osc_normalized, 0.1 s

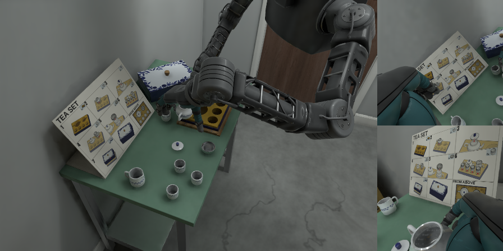R 451 -87 93, 27 71 -65, 94 -35 0, 47, tips 15 4 124, 15 88 126, 6 45 63, -10 43 56. L 601 275 414, -2 -4 -100, -45 89 -3, 96, tips 15 12 123, 21 -106 124, 4 -106 125, -13 -107 122. Base. Camera 810 802 970, -27 -64 -72, -92 40 0

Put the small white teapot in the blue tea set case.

[-0.116, -0.045, -0.006, -0.003, 0.001, 0.019, 0.35, 0.000, 0.000, 0.000, 0.000, 0.000, 0.000, 0.000, 0.000, 0.000, 0.000, 0.000, 0.000, 0.000, 0.000, 0.000, 0.000, 0.000, 0.000, -1.00, 0.000, 0.000, 0.000, 0.000, 0.000, 0.000, 0.000, 0.000, 0.000, 0.000, 0.000, 0.000, 0.000, 0.000, 0.000]
